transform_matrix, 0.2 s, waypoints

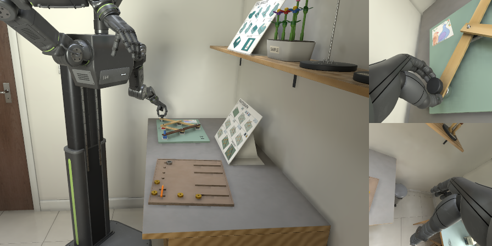R 452 -305 582, 0 0 -100, 100 0 0, 81, tips 13 -10 103, 18 89 104, 3 90 105, -11 90 102, -24 88 86. L -84 697 61, 0 -1 -100, -50 -87 0, 31, tips 13 -18 104, 20 -61 105, 6 -61 106, -8 -34 47, -18 -35 43. Base. Camera 1067 -1019 657, -46 83 -30, 87 50 3
right matrix: 0.000 1.000 -0.001 0.452 1.000 0.000 -0.001 -0.305 -0.001 -0.001 -1.000 0.582; gripper: 0.081; thumb: 0.013 -0.010 0.103; index: 0.018 0.089 0.104; middle: 0.003 0.090 0.105; ring: -0.011 0.090 0.102; little: -0.024 0.088 0.086
left matrix: 0.869 -0.495 0.003 -0.084 -0.495 -0.869 -0.006 0.697 0.006 0.003 -1.000 0.061; gripper: 0.031; thumb: 0.013 -0.018 0.104; index: 0.020 -0.061 0.105; middle: 0.006 -0.061 0.106; ring: -0.008 -0.034 0.047; little: -0.018 -0.035 0.043
base: 0.000 0.000 0.000

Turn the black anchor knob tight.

right matrix: 0.000 1.000 -0.003 0.452 1.000 0.000 0.000 -0.306 0.000 -0.003 -1.000 0.582
left matrix: 0.998 0.064 0.003 -0.084 0.064 -0.998 0.007 0.697 0.003 -0.006 -1.000 0.062; gripper: 0.039; thumb: 0.013 -0.015 0.104; index: 0.020 -0.065 0.105; middle: 0.006 -0.067 0.105; ring: -0.008 -0.034 0.050; little: -0.018 -0.034 0.046
